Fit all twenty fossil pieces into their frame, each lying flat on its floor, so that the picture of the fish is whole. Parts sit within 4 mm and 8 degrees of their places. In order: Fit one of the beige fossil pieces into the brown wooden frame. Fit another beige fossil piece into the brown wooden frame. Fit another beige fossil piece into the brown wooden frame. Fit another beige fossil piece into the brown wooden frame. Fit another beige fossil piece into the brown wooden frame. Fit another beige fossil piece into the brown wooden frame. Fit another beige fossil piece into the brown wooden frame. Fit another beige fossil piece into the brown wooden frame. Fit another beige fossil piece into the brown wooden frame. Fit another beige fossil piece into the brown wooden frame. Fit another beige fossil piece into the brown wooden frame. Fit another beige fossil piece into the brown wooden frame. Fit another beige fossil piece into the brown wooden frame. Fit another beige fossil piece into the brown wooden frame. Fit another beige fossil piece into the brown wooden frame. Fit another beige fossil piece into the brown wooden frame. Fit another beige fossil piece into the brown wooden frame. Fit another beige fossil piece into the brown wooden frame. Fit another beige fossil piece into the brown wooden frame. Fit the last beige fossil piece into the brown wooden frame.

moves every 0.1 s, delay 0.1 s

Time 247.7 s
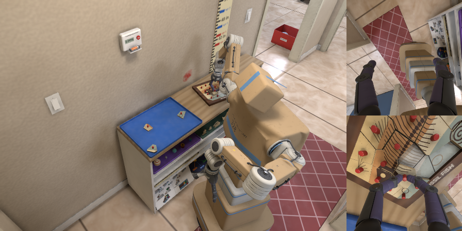C545 R584805636500600500590500456006t500489646i500512646e599686600 L543772408499600500469500595126t500575646i500426647e580696364

hold
R502501499
R503502499
R503504499
R502506499
R500506498
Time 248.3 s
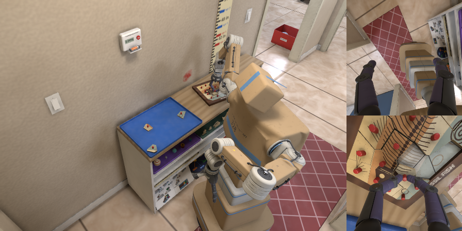C545 R584806636500600500590500456006t500489646i500512646e599687601 L543772408499600500469500595126t500575646i500426647e580696364

R499504497
R499502496
R499502496
R500502497
R501503498
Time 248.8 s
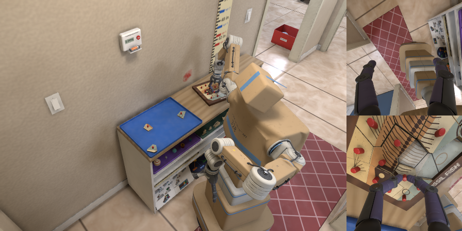C545 R582808635500600500590500456006t500489646i500512646e598688601 L543772408499600500469500595126t500575646i500426647e580696364

hold
hold
hold
Rt500508497i500489496
Rt500503499i500496499
R502499499t500499500i500501500
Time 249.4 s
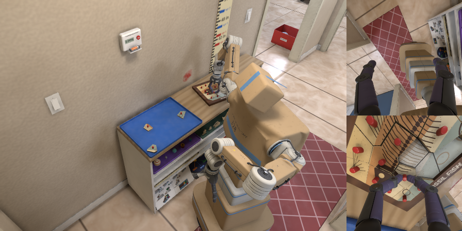C545 R582808635500600500590500456007t500489646i500512646e598688602 L543772408499600500469500595126t500575646i500426647e580696364

R502497499t500497500i500503500
R502491499t500495500i500505500
R501487498t500487500i500511500
R495486493500501501500t500490500i500508500
R487489485t500494500
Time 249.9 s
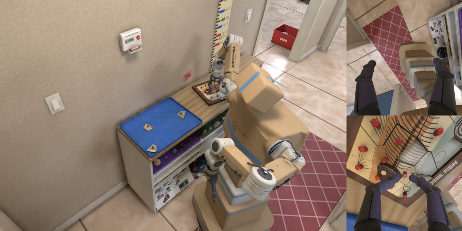C545 R582804634500600500590500455025t500479646i500520647e598686600 L543772408499600500469500595126t500575646i500426647e580696364

R477493477500501500500
R468498469
R462500464500501500500
R461500463499502500500e473511510
R461500463
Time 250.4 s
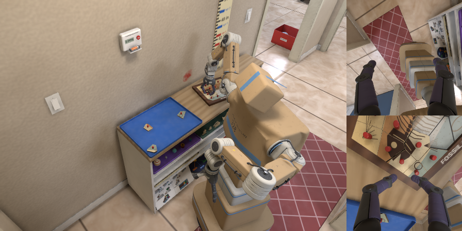C545 R565802620500600501589500454031t500476646i500523646e594682598 L542772408499600500469500595126t500575646i500426647e580696364

R461500463500501501500
R461501463500501501500
R460500462500502500500
R461500463
R460500462
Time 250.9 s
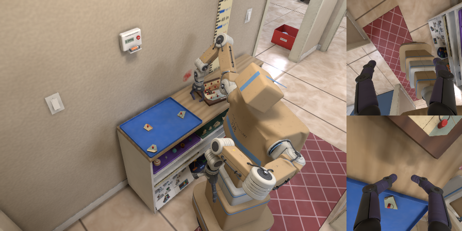C545 R544802602500600500587500451031t500476646i500523646e583684600 L542772408499600500469500595126t500575646i500426647e580696364

R459500462500501501500
R460500463500502501500
R462501463
R466502466
R474503473499501500500
